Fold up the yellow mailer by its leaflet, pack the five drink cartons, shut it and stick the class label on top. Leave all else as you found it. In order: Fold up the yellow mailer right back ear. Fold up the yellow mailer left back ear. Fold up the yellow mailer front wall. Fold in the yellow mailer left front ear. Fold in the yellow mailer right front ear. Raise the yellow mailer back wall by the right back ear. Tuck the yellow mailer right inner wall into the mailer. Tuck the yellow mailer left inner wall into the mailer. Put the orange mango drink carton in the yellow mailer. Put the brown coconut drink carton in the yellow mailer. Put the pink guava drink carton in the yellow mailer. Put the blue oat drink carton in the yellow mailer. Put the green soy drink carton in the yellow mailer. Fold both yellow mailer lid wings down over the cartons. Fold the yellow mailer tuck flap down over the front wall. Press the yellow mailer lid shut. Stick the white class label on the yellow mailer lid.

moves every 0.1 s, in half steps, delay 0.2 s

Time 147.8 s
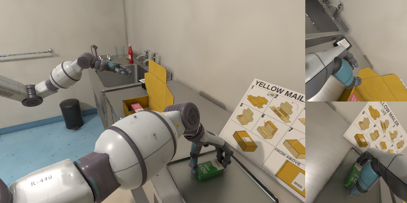C527 R545623362506598484594500533094t521502654i530616655m506615654e435563282 L454580502580524445454466418040t521472653i530412654m505412655e298616501

hold
Rt501527499i499482500m500488499
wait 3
R500472500
R500438500
R500400500e508456493
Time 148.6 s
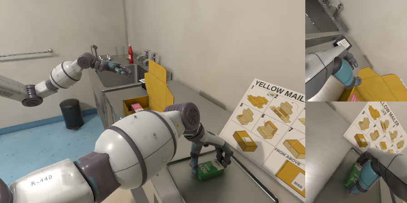C527 R545623362506598484594500533090t522503654i529614655m505614654e435562282 L454580502580524445454466418040t521472653i530412654m505412655e298616501

R494380500500498500500e510450493
R481374509498492500500e505450488
R457390523498484502500e501458482
R427424541500472502500e492474470
R401458553500462502500e485490463
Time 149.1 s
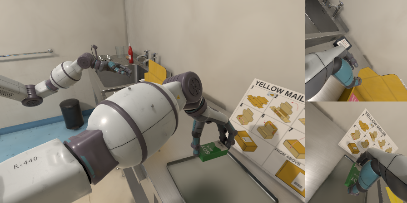C527 R541592364507598484592500539090t522503654i529614655m505614654e436551278 L454580502580524445454466418040t521472653i530412654m505412655e298616501

R386486560500456502500e485502463
R382498560500454502500e486506467
R382504562500454502500e488508475
R384498564500454502500e491504485
R384504568500454504500t499528499i500484501e496508494
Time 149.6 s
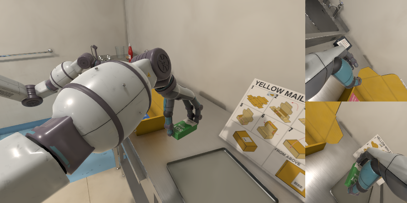C527 R515587378513598487573499568090t522503654i529614655m505614654e432550269 L454580502580524445454466418040t521472653i530412654m505412655e298616501

R391502572500452504500e502508506
R406508587500448504500e512512529
R427508603500446504500e522512557
R458508619500446504500e532512588
R487512629500448502500e536516610
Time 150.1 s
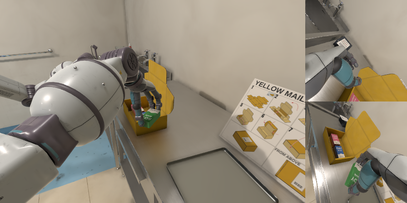C527 R487587398517598493536500593090t521504654i529614655m505614654e434552274 L454580502580524445454466418040t521472653i530412654m505412655e298616501

R511514632502450502500e533516626
R525510631502454502500e527510636
R531510626502456500500e520506645
R529516622500456500500e510506650
R523532607502462500500e501510636
